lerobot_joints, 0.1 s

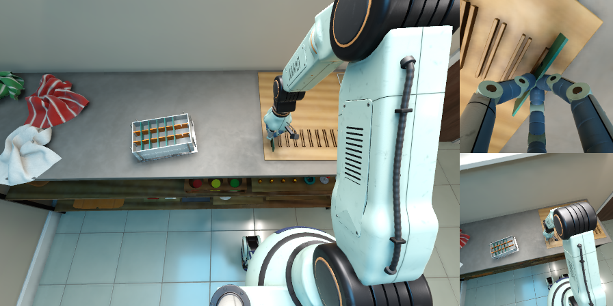R joints -5 40 112 0 23 -84, 444 38 38, -1 0 -100, 1 100 0, 0, tips 0 -9 147, 6 5 147, -6 5 146. Torso joints 308. Base. Camera 31 209 739, 43 -1 -90, -1 -100 0
{"j1.pos": -4.6, "j2.pos": 39.8, "j3.pos": 112.1, "j4.pos": -0.4, "j5.pos": 23.2, "j6.pos": -84.2, "grip.pos": 0, "thumb_x.pos": 0.0, "thumb_y.pos": -9.4, "thumb_z.pos": 146.8, "index_x.pos": 5.6, "index_y.pos": 4.6, "index_z.pos": 146.6, "middle_x.pos": -6.2, "middle_y.pos": 4.7, "middle_z.pos": 145.9, "t1.pos": 308.3, "forward.pos": 0.0, "left.pos": 0.0, "turn_left.pos": 0.0}

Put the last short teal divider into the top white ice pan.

{"j1.pos": -4.6, "j2.pos": 38.2, "j3.pos": 112.5, "j4.pos": -0.4, "j5.pos": 24.4, "j6.pos": -84.2, "grip.pos": 25, "thumb_x.pos": 0.0, "thumb_y.pos": 20.2, "thumb_z.pos": 125.9, "index_x.pos": -25.3, "index_y.pos": -15.4, "index_z.pos": 115.6, "middle_x.pos": 25.1, "middle_y.pos": -15.0, "middle_z.pos": 116.2, "t1.pos": 308.3, "forward.pos": -0.1, "left.pos": 0.0, "turn_left.pos": 0.0}
